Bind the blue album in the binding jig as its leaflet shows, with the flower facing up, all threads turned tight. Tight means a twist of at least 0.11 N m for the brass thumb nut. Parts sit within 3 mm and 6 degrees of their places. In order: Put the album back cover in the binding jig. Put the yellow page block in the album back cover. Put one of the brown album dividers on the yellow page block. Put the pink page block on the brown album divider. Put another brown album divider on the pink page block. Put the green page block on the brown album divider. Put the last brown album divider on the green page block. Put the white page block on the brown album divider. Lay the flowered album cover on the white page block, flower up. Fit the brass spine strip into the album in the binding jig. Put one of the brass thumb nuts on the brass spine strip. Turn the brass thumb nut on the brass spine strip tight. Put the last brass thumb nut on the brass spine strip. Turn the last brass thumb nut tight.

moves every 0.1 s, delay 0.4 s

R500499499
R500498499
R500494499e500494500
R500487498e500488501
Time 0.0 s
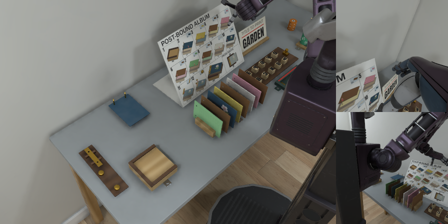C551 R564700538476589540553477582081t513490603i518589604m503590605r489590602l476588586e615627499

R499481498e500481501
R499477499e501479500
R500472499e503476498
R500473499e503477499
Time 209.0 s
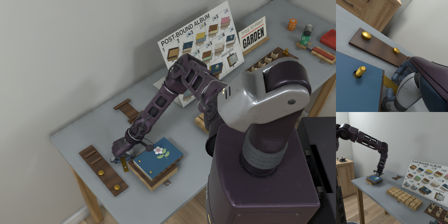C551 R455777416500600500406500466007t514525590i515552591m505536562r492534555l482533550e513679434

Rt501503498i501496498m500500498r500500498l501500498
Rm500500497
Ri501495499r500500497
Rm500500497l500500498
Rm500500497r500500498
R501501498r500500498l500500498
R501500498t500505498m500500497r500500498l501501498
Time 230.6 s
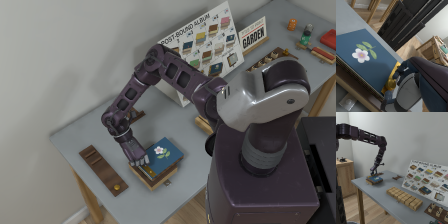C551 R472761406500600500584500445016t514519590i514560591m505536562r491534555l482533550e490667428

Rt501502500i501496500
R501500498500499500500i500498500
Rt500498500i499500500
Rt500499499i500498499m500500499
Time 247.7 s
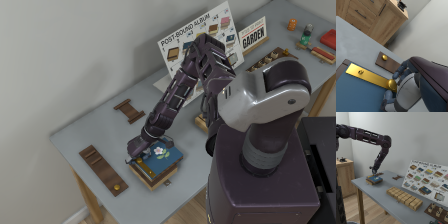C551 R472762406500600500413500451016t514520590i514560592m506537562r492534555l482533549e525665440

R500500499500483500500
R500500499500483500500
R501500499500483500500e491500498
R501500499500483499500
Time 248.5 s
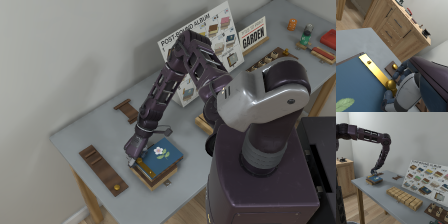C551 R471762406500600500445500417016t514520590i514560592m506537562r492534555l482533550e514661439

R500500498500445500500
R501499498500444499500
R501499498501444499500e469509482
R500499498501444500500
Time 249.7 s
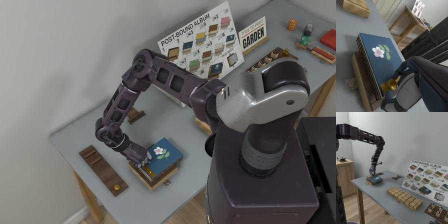C551 R472761405500600500599500485011t514523590i515556592m506537562r492534555l482533550e484666424

R500500499t500500499i501497498m500500499
R500500498500503500500t500503498i501494497m500500497r500500498l500500498
R500500499500513500500t500505498i501493497
R500500499500525500500m500500497r500500497l501500498
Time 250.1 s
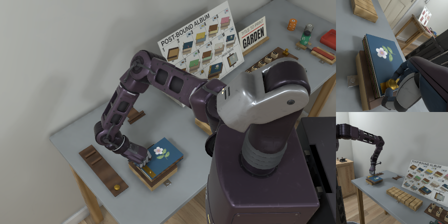C551 R472761405500600500599500489009t515524591i514555592m506537562r492534555l482533550e484666424

R500500499500540500500t500505499i501493498m500500497l501500498
R500499499500552500500t501506498r500500498
R500499500500557500500m500500497r500500498l500500498e528497519
R500500501500557500500r500500498l500500498
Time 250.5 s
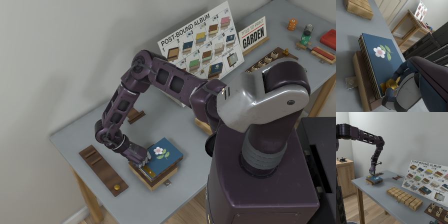C551 R472762405500600500596500472007t514525590i515552591m506537559r492534553l482533548e486667425

R500500500500558500500m500500497r500500498
R500500500500558500500
R501500500500558500500m500500498r500500498l500501499
R501500500500556501500
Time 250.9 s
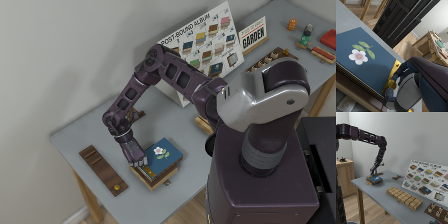C551 R471762405500600500549500413007t514525590i515552591m506537556r492533551l482533546e496666432

R501500500500552501500
R501499499500546500500m500501499r500501499l500501499
R501499499500538500500
R501500499500527500500
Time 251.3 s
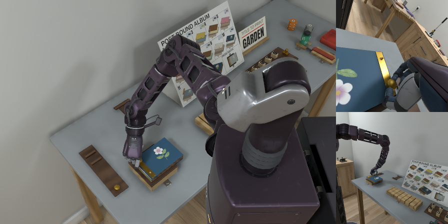C551 R471762406500600500469500405007t514525590i515552591m506537554r492533549l482534544e511663438

R501500499500519500500
R501500499500515500500r500501499l500501499
R501500499500514500500
R501500499500515500500
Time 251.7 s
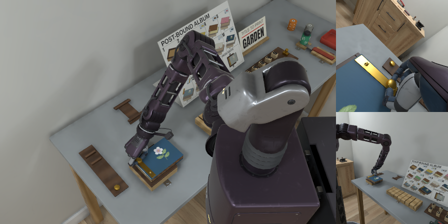C551 R471762406500600500424500435007t514525590i515552591m506538553r492534548l482535543e520663440

R501500499500516500500
R501500499500517500500r499501499
R501500498500530500500
R501500498500545500500
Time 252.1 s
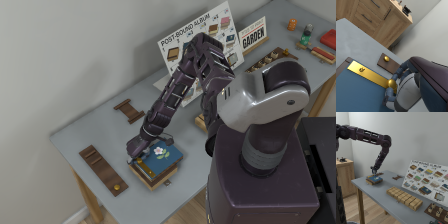C551 R471762406500600499411500454007t514525590i515552591m506538553r492535547l482535542e525665441

R501500498500548500500
R501500498501542500500t501505498i501495498e502522493
R501500498501525500500t500502499i500498499
R500500497500507500500t500499500i500501500
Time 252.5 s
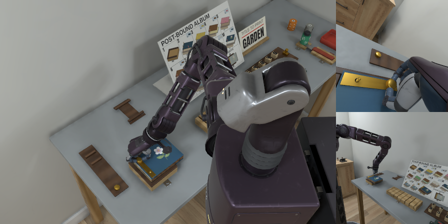C551 R472762407500600499400500495007t514525590i515552592m506538553r491536547l482536542e529669440

R500500498500490500500t500497501i500503500
R499499499500477500500t500494501i500505500
R499499499500463500500t499493501i499506500m500499504r500500501l500499501
R498499498500453500500t500497500i499505500m500498506r500498505l501498504
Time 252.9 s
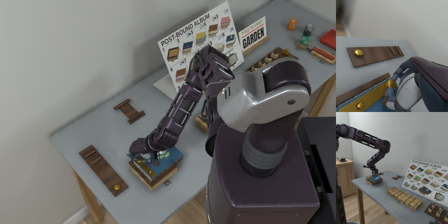C551 R472762406500600499406500533008t514525590i515553592m506538553r491536547l482536542e529675438

R499499498500460500500i499502500m500499507r500499504l501498506
R499499499500474500500m500500505r500499506l500499504
R500499499500483500500m499501504
R500500499500486500500r500499504l500500501
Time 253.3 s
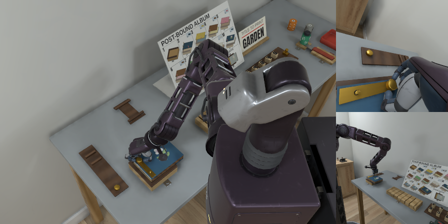C551 R472762406500600500401500486017t513518591i514559592m506537556r491535548l482535544e528668440

R500500499500486500500r500500502l500500501
R499500499500486500500
R499499498500486500500l500500501
R499499498500486500500
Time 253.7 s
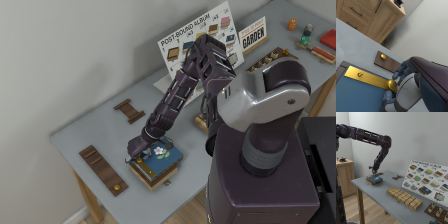C551 R472762406500600500410500457016t514519591i514559592m505537562r491534554l481533548e526666440

R499499499500485500500l501500501
R500500499500483500500
R500500499500482500500
R501500500500483499500e491500498
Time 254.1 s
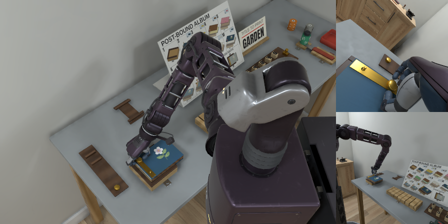C551 R471762406500600500421500439016t514519591i514559592m505537562r491534555l481533549e521663440

R501500499500483499500l500499501
R501501499500482499500
R499500498500471500500
R499500498500456500500
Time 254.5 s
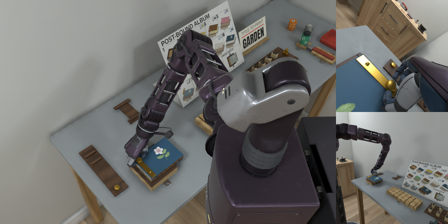C551 R471761406499600500438499421016t514519591i514559592m505537562r491534555l482533549e515661440

R500499498501447500500
R500499498501445500500
R500499498501445500500
R500500498500445499500e463505480
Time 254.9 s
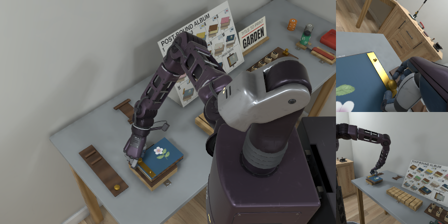C551 R471762406500600500486499401016t514519591i514559592m505537562r491534555l482532550e509663438

R501500497500444499500
R500499497500444500500e473505482
R501500498501448500500
R501500498501454500500t500504500i500496500
